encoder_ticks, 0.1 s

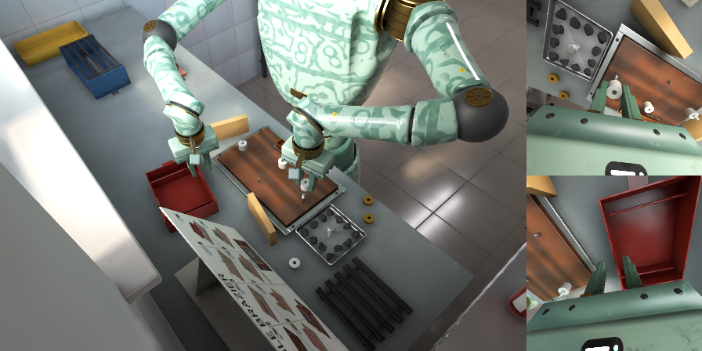R joints 78 18 -82 83 105 -109 34, 510 -63 83, 0 -1 -100, 91 -41 1, 30. L joints 97 49 -106 122 106 -91 -75, 400 198 109, 0 0 -100, 6 -100 0, 24. Torso joints 309. Base. Camera 865 490 828, -46 -42 -78, -63 78 -5
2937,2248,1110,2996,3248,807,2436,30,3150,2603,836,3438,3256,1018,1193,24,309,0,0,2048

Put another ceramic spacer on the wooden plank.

2937,2248,1110,2997,3247,808,2436,30,3149,2598,838,3435,3258,1019,1195,0,309,0,0,2048
